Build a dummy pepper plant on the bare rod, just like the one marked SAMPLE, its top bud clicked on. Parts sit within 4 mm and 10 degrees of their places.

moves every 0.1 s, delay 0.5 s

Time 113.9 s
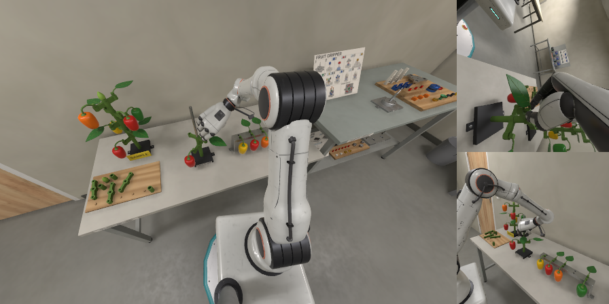C553 R467641384447582521453491412000t521554676i523581677m509564589r486561579l469559572e525540311

hold
R500499499
hold
hold
hold
R501498499t501511496i501488496
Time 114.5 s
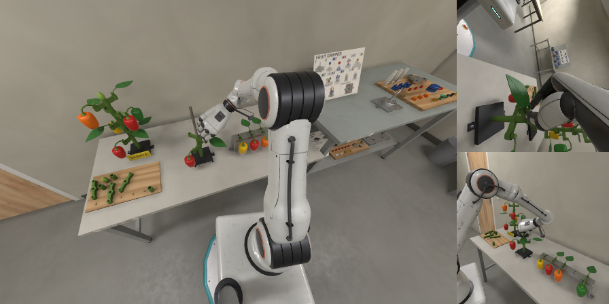C553 R467642384447582521453491412000t521554676i523581677m509564589r486561579l469559572e525541312

Rt500501500i500499500
Rt500499500i500501500
Rt500499500i500502500
Rt500499500i500502500
Rt501498500i500502500
Rt501496500i500504500
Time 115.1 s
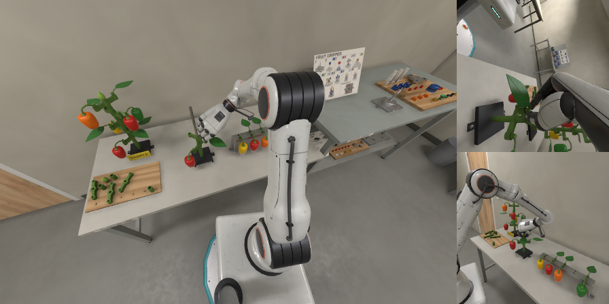C553 R467642384447582521453491412000t521554676i523581677m509564589r486561579l469559572e525541312

R501495498t500494500i499504500m500499502r500499501l500499501
R503488497t500489500i499510500m500498507r500496504l501498505
R506481497t500485500i499514500m500499506r500498504l500498504
R510477497t500485500i499514500m500499510r500498509l501498508
R517480501500503500500i499508500m500500506l500499505
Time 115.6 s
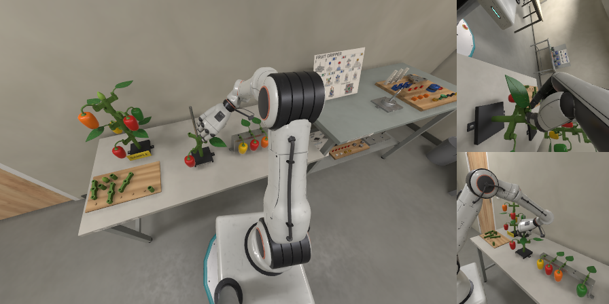C553 R467642384447582521453491412002t521551676i523585678m509564589r486561579l469559572e525541312

R527486509501507501500t500495500m499500508r500499504l500500504
R538495517501513502500m499500505r500500503l501500502
R546504523501520504500r500500503l501500502
R550516525501526506500m500500502l501500502
R549525525502529506500r500500503l500499502
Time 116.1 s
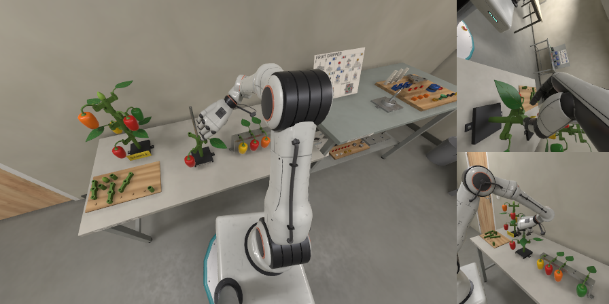C553 R470634383447582521452492413027t521533676i522601678m509562598r486558587l469556579e527537307

R546531521502528503500t501505500i500496500
R543533516503525500500
R538532512504520497500i500496500l501500501
R530528507505514495500t500503500i500496500
R521522503504509495500t500503500i500496500
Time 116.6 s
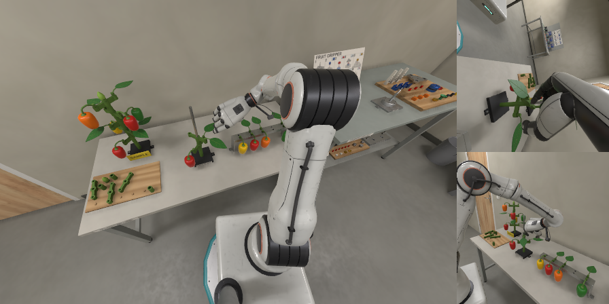C553 R495638396453578542423487438031t521530676i521603678m509562605r486558593l470556583e537537305

R511516501503505496500t500498500i500499500
R505510500t500504499i500495499m500500499r500500499l500500499
Rt500501500i500498500m500500501r500499500l500500499
R500500499t500505499i500494499m500500499r500500499
Rt501512497i501488497m500500496r500500496l500501497
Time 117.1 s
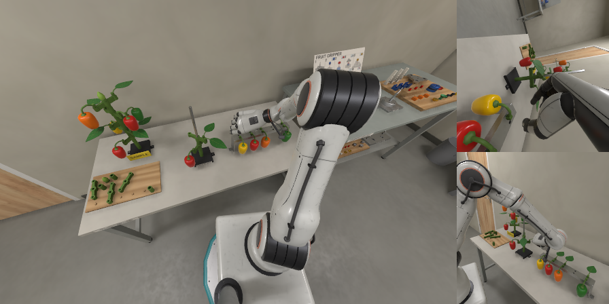C553 R514653404471576558407492465022t522536676i522598678m509562605r486558594l470556585e543537306

Rt499500500i499500500m500501501r499500500l500500501
Rt500502500i500498500m500500501r499500500l501500500
Rt499493502i499507502m500500503r500500503l500500502
Rr500500501l500500501
Rm500500501
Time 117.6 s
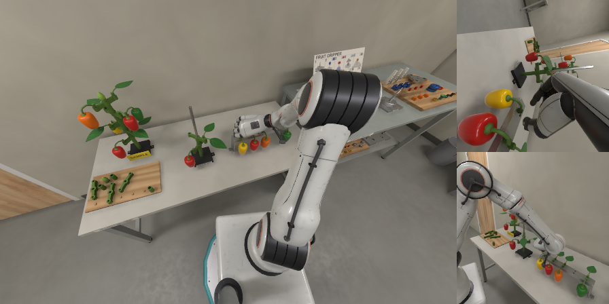C553 R516656404474576560406495467017t522539676i522594677m509561604r486557593l470556584e543538306

R500502499t500504500i499496500
R501506499500501500500
R501509500t500504500i500495500
R501511500500501500500t500503500i500496500
R500510500t500501500i500497499
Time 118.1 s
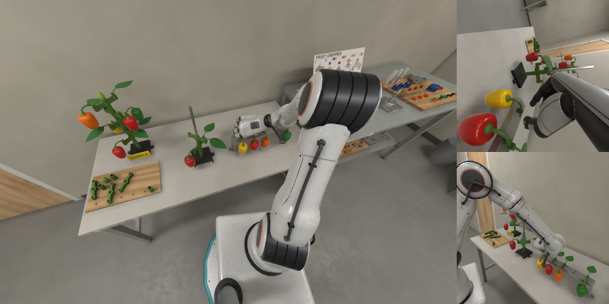C553 R516656404474576560406495467018t521539676i522594678m509561605r486557594l469556584e543538306

R500508499t501508498i501491497m500500497r500500497l501500497
R500506498t500499500i500499500m500501500r501500500l501500500
Rt501506499i501494499m500500499r500500499l501500499
Rt501511497i502489497m500500496r500501496l500501497
Rt500498501i500502501m500500501r500500501l500500501
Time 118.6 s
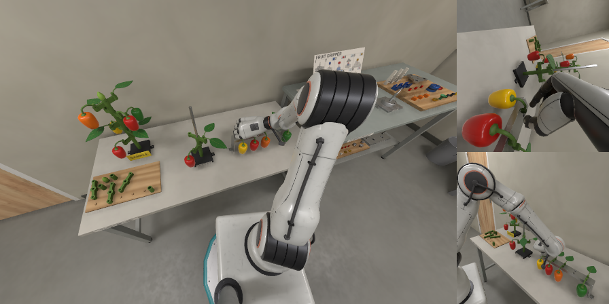C553 R516661404475576560405495468010t521544676i522589678m509561605r486557594l469556585e544539309

Ri499506502r500500502
Rt500502500i500498500m500500502r500500501l501500501
Rt501515496i502485495m500500496r500500496l501501496
Rt501522493i503479492l501501496
Rt499498501i499503501m499500502r500500502l500499502
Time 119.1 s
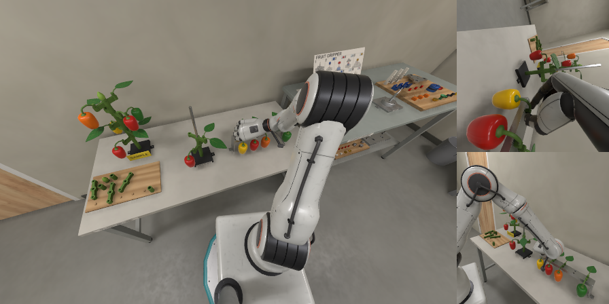C553 R516663404475576560405495468000t522551675i523581676m509562602r486557590l470556582e544540310

Rt500505499i501496499m500500501r500500502l500499502
Rt501513496i502488496m500500497r499501497l500500498
Rt502518494i503482494r500500496l501501496
R500496500m500500495r500500496
R500491499t502518494i503483494m500500496r500501496l501501497
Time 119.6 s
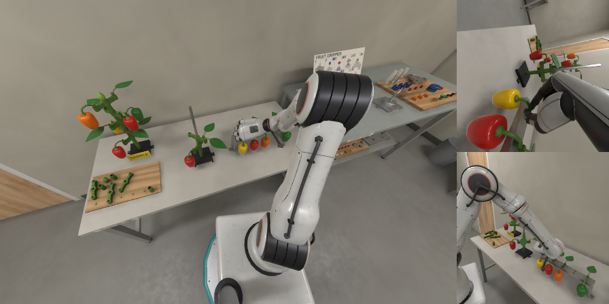C553 R516663404475576560405495468000t522552675i523580676m509562601r486557589l470557580e544540310

R500485499m500500496r500501496l501501497
R500483499m500500496r500501496l500501497
R500483500m500500496r500501496l500501497
R500486499m500500496r499501496l500501497
R500491499
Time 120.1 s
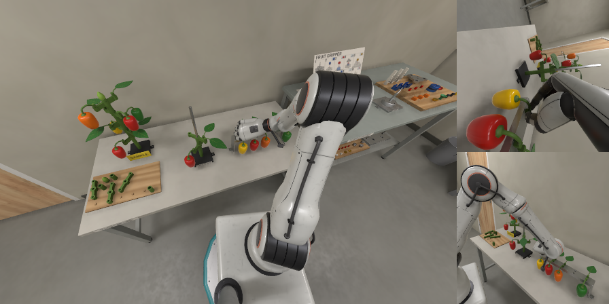C553 R516662404475576560405495468000t522552675i523580677m509562598r486557588l470556579e544539309

Rm500501497r499502498l500501498
hold
hold
hold
R499492495501497499500
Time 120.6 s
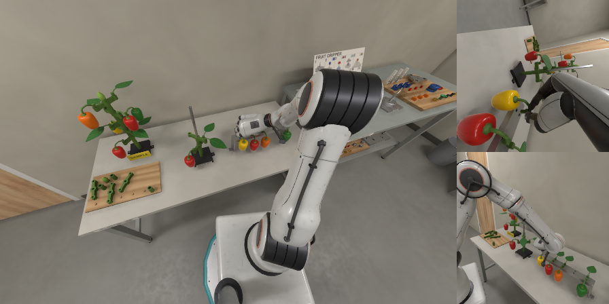C553 R516654404475576560405495468000t522552675i524580677m509562592r486559581l470558574e543537304

R498484490503493497500
R496478484505486495500
R495476480506480493500
R496474477508474491500
R497476477509471490500
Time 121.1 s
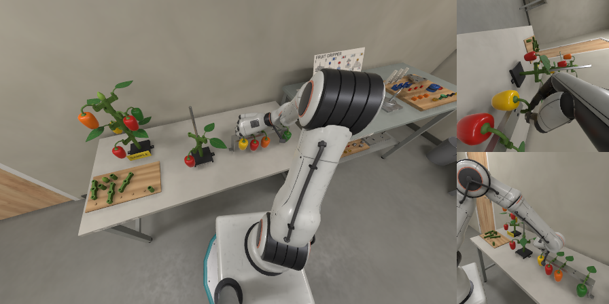C553 R516653404475576560406495466000t522552675i524580677m509563589r486560580l469559573e542536304

R499477479510469489500
R501478481510468488500
R503477483509468487500
R504478486508468487500
R506478490508469487500
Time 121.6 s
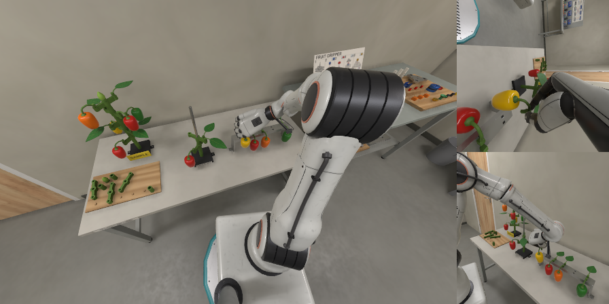C553 R513640393462571559427515434000t522552675i524580677m509563589r486560580l469559573e539532295

R507478493508468486500
R508476496508469486500
R508475499507469486500
R507473502506468486500
R505473506506468486500
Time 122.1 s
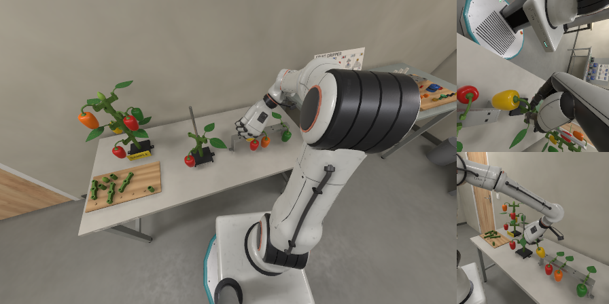C553 R514629384448572545481542411000t522552675i524580677m509563589r486560580l469559573e536529289

R503472509506469486500
R501470512505469486500
R497469515504468485500
R493469517503469485500
R487469519503469485500
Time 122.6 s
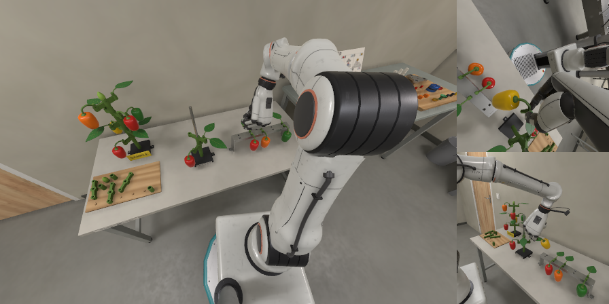C553 R518615382446581524543550425000t522552675i524580677m509563589r486560580l469559572e532529287

R482470521503469486500
R474472522502468486500
R467475522500468485500t503518494m500501499r500501499
R457481522499468485500
R449488521499469486500
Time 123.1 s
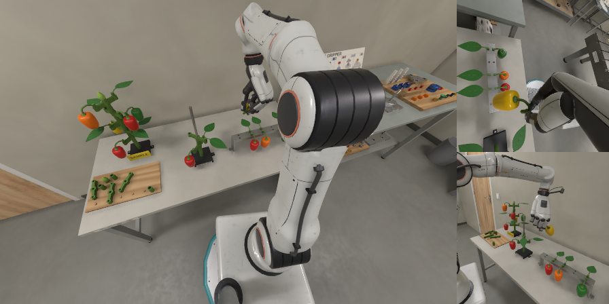C553 R517600389463593502588536468000t522552675i524580677m509563589r486560580l469559572e527531292

R442498517498470486500
R436506514496470486500
R435516508495473488500
R435523504495475489500
R439530498495478490500
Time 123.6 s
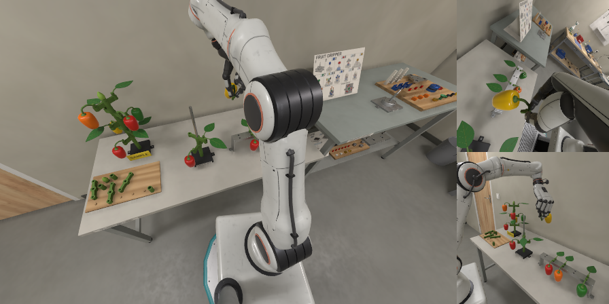C553 R496588401497599485595508529000t523553675i524580677m510564589r486561579l469559572e514537303

R443536494495480491500
R450541491495482493500
R453546488494483493500
R461548487495486494500
R469547486496488495500
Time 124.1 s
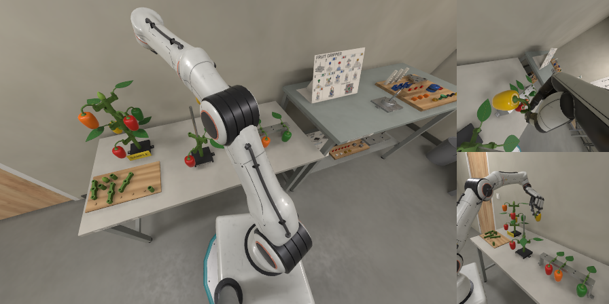C553 R465600404528594479572494569000t523553675i524580677m510564589r486561579l469559572e493551312

R481542486496491497500
R491535488497494498500
R499525491
R503515494500499501500
R503506497
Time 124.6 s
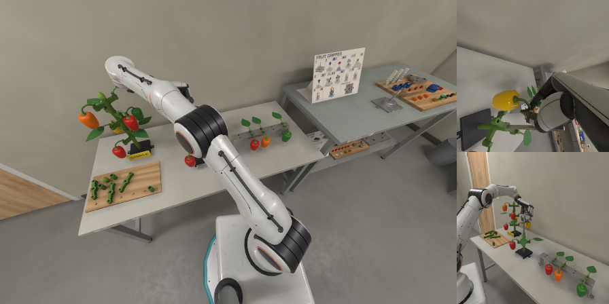C553 R446622399545587479552493585000t523553675i524580677m510564589r486561579l469559572e479562311

hold
hold
R501499499
hold
hold
